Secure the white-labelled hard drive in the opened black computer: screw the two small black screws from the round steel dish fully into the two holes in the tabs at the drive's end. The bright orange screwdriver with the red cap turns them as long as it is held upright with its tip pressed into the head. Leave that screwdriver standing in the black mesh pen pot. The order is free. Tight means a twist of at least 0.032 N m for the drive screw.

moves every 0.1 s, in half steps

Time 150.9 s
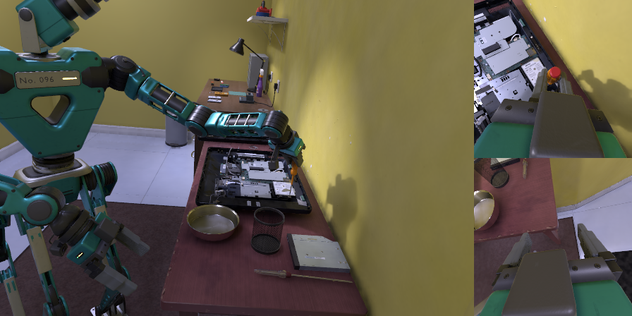C522 R461618376574567506503506400094e353552364 L558598487547570553575500434023e477575505

hold
L500504500
L500506502
L500508502
L503506503
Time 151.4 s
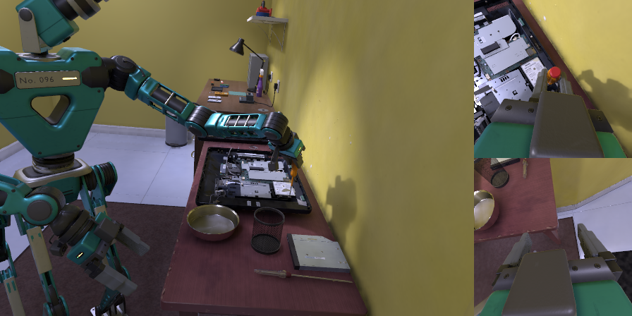C522 R461618377574567506503506400094e353552364 L558600488547570553575500434023e477576505

L502508501500508500500
L500510498500518500500
L500510498500526500500
L500510498500532502500
L500510498499542502500
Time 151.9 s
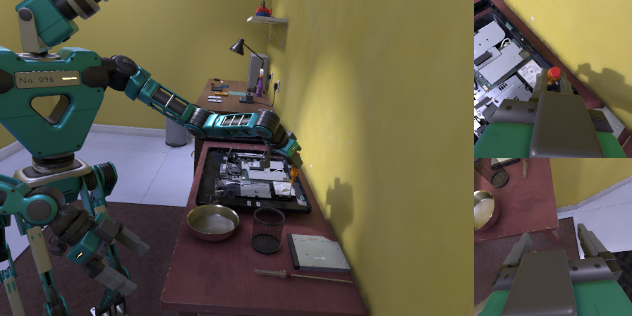C522 R461618376574567506503506400094e353552364 L558600487558570542559500419023e476579513

L499510496499550502500
L499508494500562502500e486508590
L499508494500572502500e483496603
L501508496501580504500
L501508496501586504500
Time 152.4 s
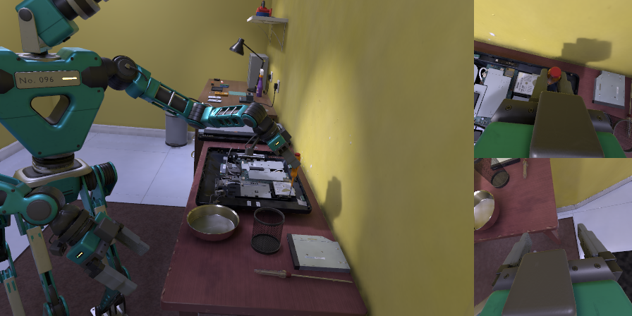C522 R461618377574567506503506400094e353552363 L558600487571570504506500400023e472580538

L501508496500588502500
L499508496502588501500
L499508496502582501500
L497508497502574500500
L496510499502568500500
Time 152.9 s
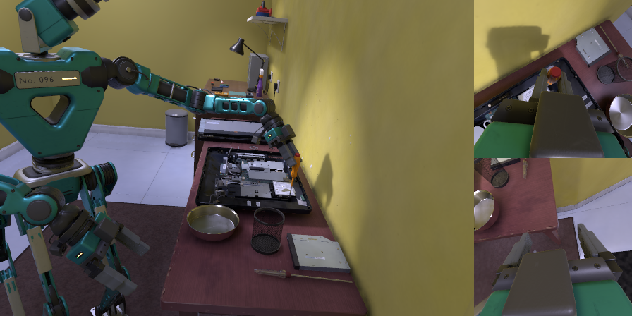C522 R461618377574567506503506400094e353552363 L558600486550571449429500430023e469570553

L496510501502560500500
L496510501502550500500
L496512501502538500500
L498512500502530501500
L498512500502524501500
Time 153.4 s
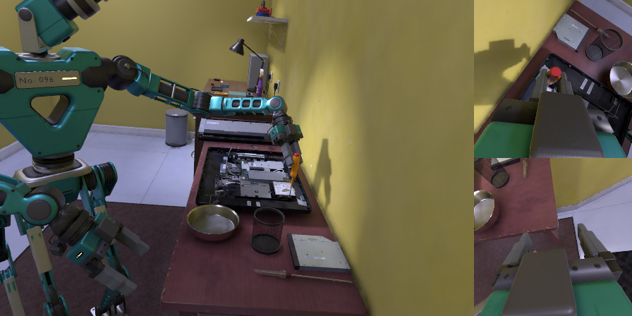C522 R461618377574567506503506400094e353552364 L557600486527570434407500462023e473571546

L498508500502516501500
L500500500502508501500
L500496498504500501500
L500494498502488500500
L501494498500478500500
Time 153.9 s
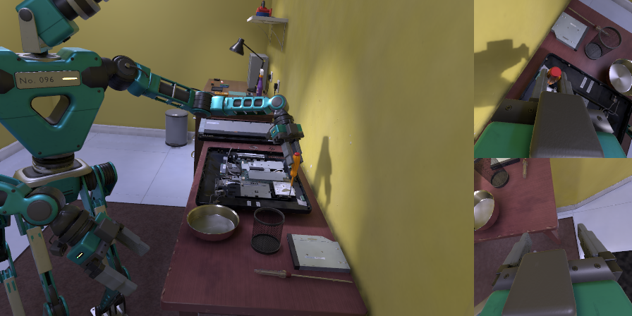C522 R461618376574567506503506400094e353552364 L557599485526571434407500463023e474570545

L501496498500472500500e485494532
L502498500500460500500
L504496501500446500500
L506496501500436500500e489498521
L504496501500430500500e493524496
